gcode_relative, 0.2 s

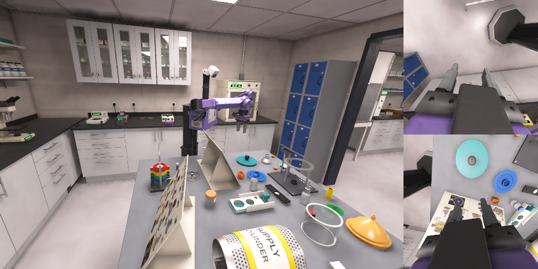R 476 -281 286, 0 2 -100, 93 -38 -1, 46. L 400 330 313, 0 0 -100, -94 -34 0, 58. Base. Camera 705 -1506 646, -39 86 -32, 91 42 4

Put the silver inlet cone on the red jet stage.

T1 G91 G1 X30.2 Y20.1 Z-26.3 A1.7 B-0.6 C0.0 S45.7
